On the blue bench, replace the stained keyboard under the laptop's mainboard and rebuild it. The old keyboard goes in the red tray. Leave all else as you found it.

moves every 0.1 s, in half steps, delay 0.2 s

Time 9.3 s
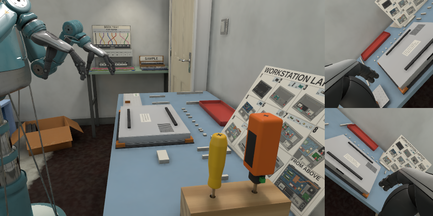C517 R418524421500600500600500507096t515488623i521606624m504606625e373514360 L422534504500600500400500493096t515512623i521394624m504394625e347530526

hold
B504500501
B515499503
B529498507
B541498510
B551498512
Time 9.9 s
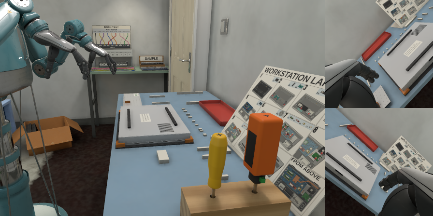C517 R419524422500600500600500507096t515488623i521606624m504606625e376514360 L424533505500600500400500493096t515512623i521394624m504394625e349530526

B558497513
B560497514
B558497514
B553497513
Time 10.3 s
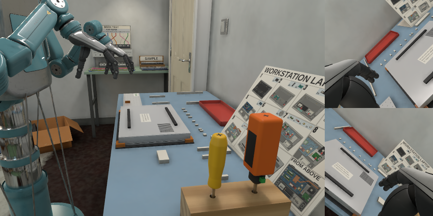C517 R446524426500600500599500511096t515488623i521606624m504606625e400514363 L447534510500600500401500489096t515512623i521394624m504394625e368530528

B545498511
B534499508
B520499505
hold
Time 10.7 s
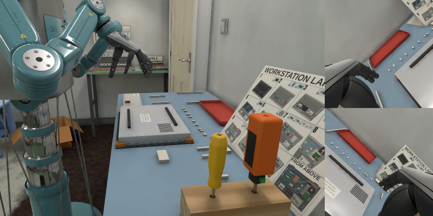C517 R468524431500600500599500515096t515488623i521606624m504606625e428514367 L466534514500600500401500485096t515512623i521394624m504394625e389530530

hold
hold
hold
hold
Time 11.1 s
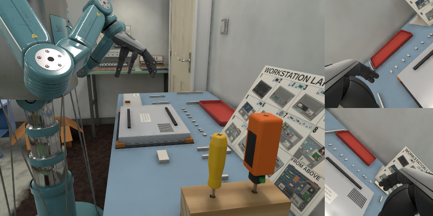C517 R472524432500600500599500516096t515488623i521606624m504606625e434514368 L470533515500600500401500484096t515512623i521394624m504394625e393530531

hold
hold
R500502500 L500502500
R502514500e491528513 L502516500e500516494
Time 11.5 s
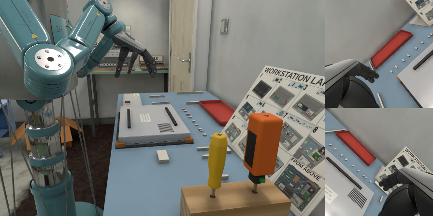C517 R472524432500600500599500516096t515488623i521606624m504606625e433514367 L470534515500600500401500484096t515512623i521394624m504394625e393530531

R500532500e484558523 L500532500e501534490
R498546500e482574527 L500544500e501548490
R500548500e484572527 L500546500e501550490
R500540500e488570529 L500542500e505548490
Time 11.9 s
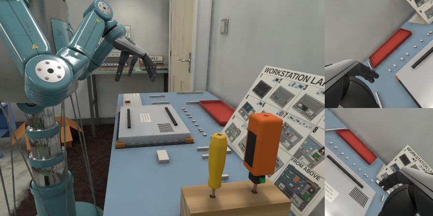C517 R473528432500600500599500516096t515488623i521606624m504606625e432519370 L470537515500600500401500484096t515512623i521394624m504394625e393534530

R500526502e488554531 L500526500e505534490
Re488530525 L500508500e503514492
R500500500
hold
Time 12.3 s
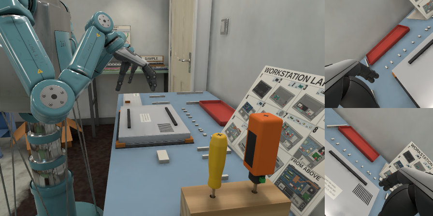C517 R473536432500600500599500516096t515488623i521606624m504606625e429533375 L470545516500600500401500484096t515512623i521394624m504394625e393543528

hold
R500502500
hold
Li499500500m500504500
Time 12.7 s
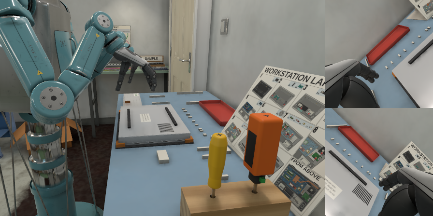C517 R473536432500600500599500516096t515488623i521606624m504606625e428534377 L470545515500600500401500484096t515512623i521394624m504394625e393543527

Li498500500m500524497
Li496500500m501551480
Li495500500m502555456
Lm501535456
Lm501513473
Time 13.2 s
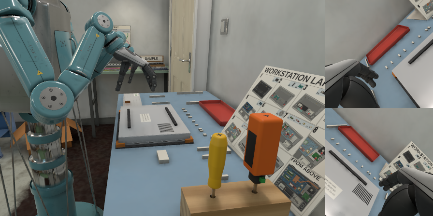C517 R473536432500600500599500516096t515488623i521606624m504606625e428534377 L470545516500600500401500484095t515512623i520394624m504409624e393543527

hold
Lm501501495
hold
Ri499500500m500496500 Lm500500497
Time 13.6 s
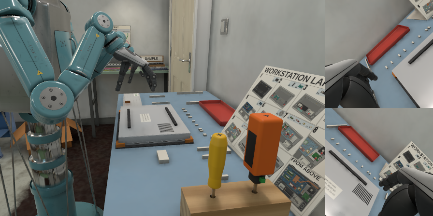C517 R473536432500600500599500516096t515488623i521606624m504606625e428534377 L470545516500600500401500484071t515512623i515396624m506456578e393543527

Ri497500500m500476497
Ri496500500m501449480
Ri495500500m502445456
Rm502465456
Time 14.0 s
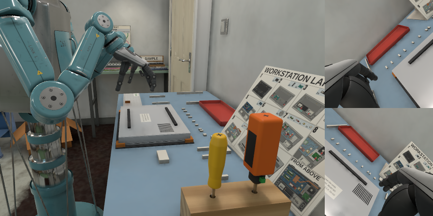C517 R473536432500600500599500516096t515488623i520606624m504599625e428534377 L470545516500600500401500484071t515512623i515396624m506457575e393543527

Rm501487473
hold
Rm500499495
hold
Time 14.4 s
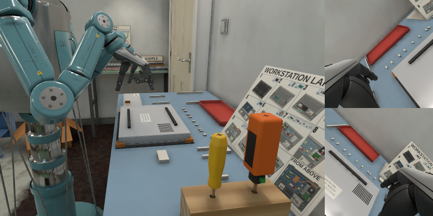C517 R473536432500600500599500516072t515488623i515605624m506545579e428534377 L470545516500600500401500484071t515512623i515396624m506457575e393543527

hold
hold
hold
hold
hold
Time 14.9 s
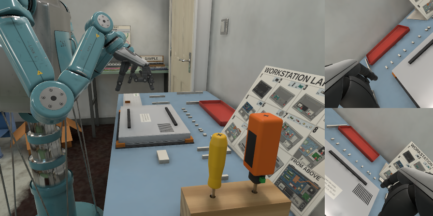C517 R473536432500600500599500516072t515488623i515605624m506544575e428534377 L470545516500600500401500484071t515512623i515396624m506457575e393543527

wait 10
R502504498500496500500t500504501i500491502 L498502498500502500500t500496501i500505501
R504506494500494500500t500509502i500485502 L496502496500506500500t500491501i500511501e497498516
R507510490500490500500t500511501i500484497 L495504492500508500500t500489501i500512500e494498526
R509514491500488500500t500512500i500488493 L493506491500508500500t500488500e492498528
R509516491500486500500t500510495i500490485 L491506489500510500500t500489495i500508490e490498525
R509516489500484500500t500510490i501490485 L491506489500512500500t500488488i500511483e490496525
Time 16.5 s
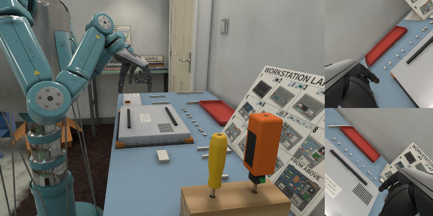C517 R473537432500600500598500519060t515494624i515594626m506544575e426534374 L470546515500600500401500487060t515506624i515406627m506457575e393543530

R509516489500484500500t500512483i501490490 L491508487500514500500t500488483i500511484e490496523
R511516489502486500500t500510486i501490496 L489508489500514500500t501491487i501509491e490496523
R511516489500486500500t501512491i501497499 L489508489498512500500t501489492i501509497e489498517
R511516487500484500500t500507498 L491508489498512500500t500496499i500502499
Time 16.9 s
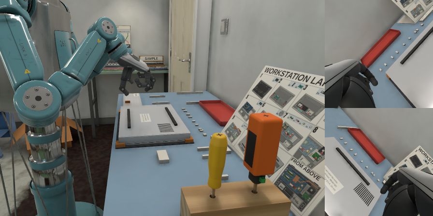C517 R475540429500600500595500531034t516511615i516576608m506544575e424533368 L468547512500600500400500496034t516488614i516422610m506457575e391542535

R509518487500484500500t500506499i501493498m500500498 L491508487500514500500t501488497i502509497m500500497
R509518489500484500500t500499499i500498500m500500499 L491508487500514500500t500497500i500502500m500500499
R509516489500484500500t501502499i500498500 L491508487500512500500
R511516489500484500500i500501501m500500501 L491508489500512500500m500500502
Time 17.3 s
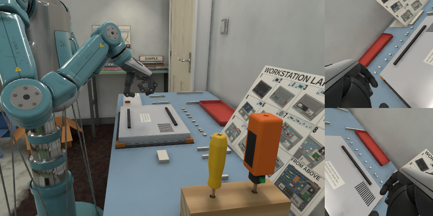C517 R477544427500600500591500541021t516521607i517571607m506544574e421531363 L465549510500600500400500506021t516479607i517429607m506457574e388542538

R511516489500484500500 L491506489500512500500t500497499i501505499m500499500
R511516489500484500500t500503499i500496499 L491506487500512500500t501489496i502512495m500500497
R509516489502484498500t501510497i502489496m500500497 L491508487500514500500t501500500i500499500m500500501
R509518489502486498500t500501500i500501500m500500501 L489508489500514502500t500503501m500500501
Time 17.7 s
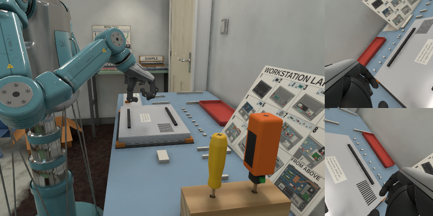C517 R480548424499600500586501551018t517523606i517569607m506544574e420529359 L464550508500600500401500515017t517476607i517431607m506457574e386542539

R511518489500486500500t500498501m500500501 L489508489500512500500m500500502
R511516489500484500500 L491508489500512500500
R509514489500486500500 L491508489500512500500
R509512489500488500500 L491508489500512500500
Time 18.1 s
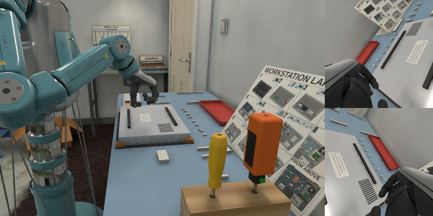C517 R482551422500600500580500561013t517527605i518567607m506543574e418527355 L461552505500600500403500524016t517475606i517431607m506456574e385542541

R507510492500490500500 L491506489498512500500
R504508494500492500500 L493506491498510500500
L494504494500508500500
L496504494
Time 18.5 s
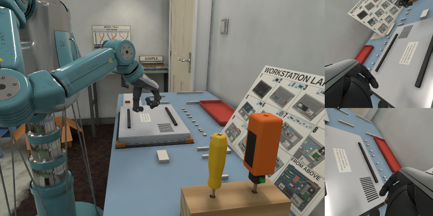C517 R483554420500600500574500568017t517524606i517569607m506543574e419525353 L459554503500600500405500533017t517475606i517430607m506457574e383542542

hold
hold
hold
R515510515500510500500t500501500i500499500 L499510488500492500500t500499500i500501500
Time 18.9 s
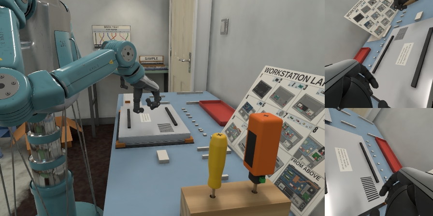C517 R484554419500600500572500569017t517524606i517569607m506543574e418525352 L459554502500600500407500536017t517475606i517430607m506457574e382542543

R532522534500522500500t500504499i500497499m500500498 L500522474500482500500t500496499i500503499m500500498
R545530549500530500500t500501500i500499500m500500499 L500532464500472500500t500499500i500501500m500499500
R552534556500536500500t500504499i500497499m500500498 L501534460500468500500m500500501
R556536560500538500500t500499501i500501501m500500501 L499536458500466500500e487510449
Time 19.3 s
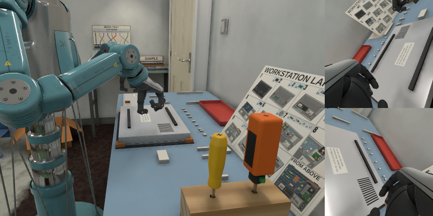C517 R487557423500600500577500563016t517525606i517568607m506543574e420527357 L458557499500600500405500530015t517474606i517431607m506457574e381543539

R556538562500540498500 L499536456500466500500t500501500e496506464
R556538562498540498500 L499536456500466500500e502504470
R554536560498538498500 L501534458500468500500e506504472
R545528549500530498500 L500528466500474498500e511502481
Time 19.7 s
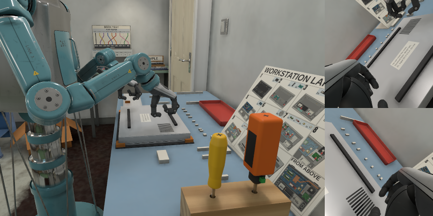C517 R498564435499600501591501541014t517527606i517568607m506543574e426535375 L458564490500600500400500506015t517474606i517432607m506457574e379545529

R532522536500522498500 L500522474500480498500e514500493
R521512521500514498500 L499514484500488500500e514498501
R509506511500508498500e509496509 L499508492500494500500e512498505
R504502502 Le508500507
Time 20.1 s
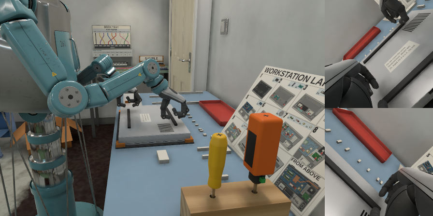C517 R508571446499600500598501518015t517526606i517569608m506543574e431536391 L458571483500600500401500486015t517475606i517432607m506457575e381546525

hold
hold
hold
hold
hold
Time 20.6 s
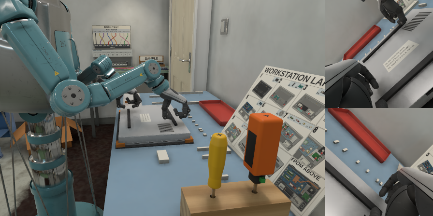C517 R509571446500600500599500516015t517526606i517569608m506543574e432536392 L458571482500600500401500484015t517475606i517432607m506457575e383545526

R498512500 L500512500
R496524500 L498522500498500502500e501496514
R496526500 L498524500e507496520
R498520500 L500518500e509496519
L500512500e503498510
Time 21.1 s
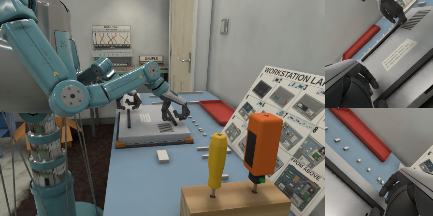C517 R508573446500600500599500516015t517526606i517569608m506543574e431536392 L458573482500600500401500484015t517475606i517432607m506457575e382545527

R500504500 Le502500504
hold
Rt500503500i500498501 Lt500497500i500502500
Rt500505500i500496501 L500502500t501495500i501504500
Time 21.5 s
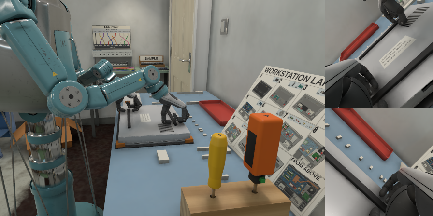C517 R508576446500600500599500516015t517526606i517568607m506543574e431536392 L458576482500600499401500484015t517475606i517432607m506457575e384545529

hold
Ri500495500 Li500504501
Ri501495500 Li500504501
Rt501501500i501495500 Lt500499500i500504501
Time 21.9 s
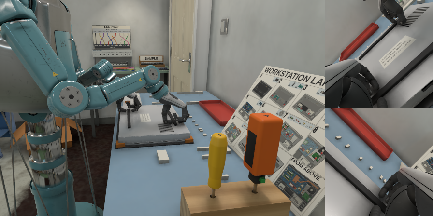C517 R508576446501600500599499516010t517530606i517566608m506543574e431536392 L458576482500600499401500484010t517471606i518434607m506457575e384545529

Rt500502500i500495500 Lt500498500i501505500
Rt500503500i500495500 Lt500497500i501505500
Rt500503500i500496500 Lt500497500i501505500
Rt500503500i500495500 Lt500497500i500505500
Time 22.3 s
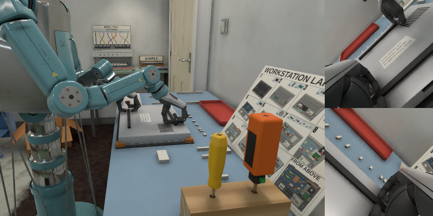C517 R508576446500600500599500516006t517531606i518561607m506543574e431536392 L458576482500600499401500484006t518469606i518438608m506457575e384545529

Rt500501500i500500501 Lt500502500i500505500
Rt501504497i501495497m500500499 Lt500501500i500501500
Rt501510494i502490494m500500497 Lt501495497i501505497m500500498
Rt502514492i503486492 Lt501488494i502510494m500500497
Rm500500497 Lt502485492i503513492m500500497
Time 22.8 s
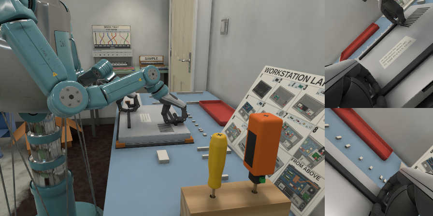C517 R508576446500600500599500516002t517534606i518558608m506543574e431536392 L458576482500600499401500484003t518468607i518443608m506457575e384545529

Rt502514492i503485492m500500497 Lm500500497
Rm500500497 Lt502485492i503515491m500500497
Rm500500497 Lm500500497
Rm500500497 Lm500500497
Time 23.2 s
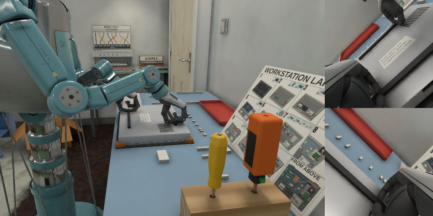C517 R508576446501600500599499516001t518535606i518558607m506544570e431536392 L458576482500600499401500484001t518466606i518443608m506457571e384545529

Lm500500497
Rm500500497
Lm500500497
hold
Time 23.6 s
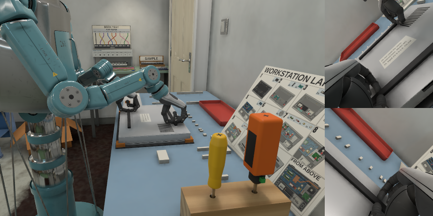C517 R508576446501600500599499516001t518535606i519557608m506544566e431536392 L458576482500600499401500484001t518466606i519443608m506456567e384545529

Rm500501498
R498500500 L500500500m500499498
R498494500498500502500 L500494500
R500488500 L500488500
R500484500 L500484500
R500478500 L500478500
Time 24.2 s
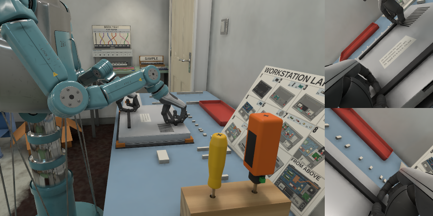C517 R508576446500600500599500516001t518535606i519557608m506545563e431536392 L458576482499600499401499484001t518466606i519443608m506456563e384545529

R502470500 L502470500
R502460500 L502462500
R500460500 L500462500
R500468500 L500468498
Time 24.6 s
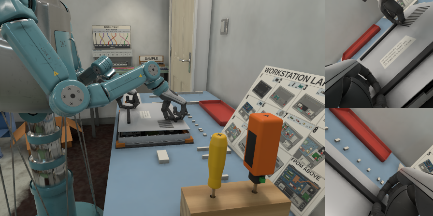C517 R508571446500600499599500516001t518535606i519557608m506545563e432536393 L458571482500600499401499484001t518466606i519443608m506455563e385545529

R500482500 L500482500
R500490502 L502492500
hold
L500498500
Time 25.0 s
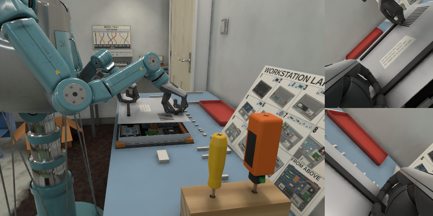C517 R508565446500600499599500516001t518535606i519557608m506545563e434535393 L458565482500600499401499484001t518466606i519443608m506455563e387545527

hold
hold
hold
B504505506
B511513515
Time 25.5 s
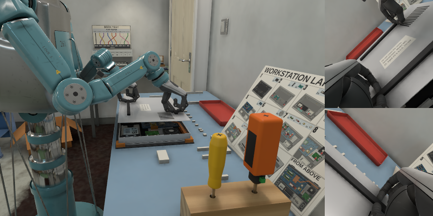C517 R508564446500600499599500516001t518535606i519557608m506545563e434535393 L458564482500600499401499484001t518466606i519443608m506455563e387545527

B518522526
B525531536
B531538544
R500500502 B536544551
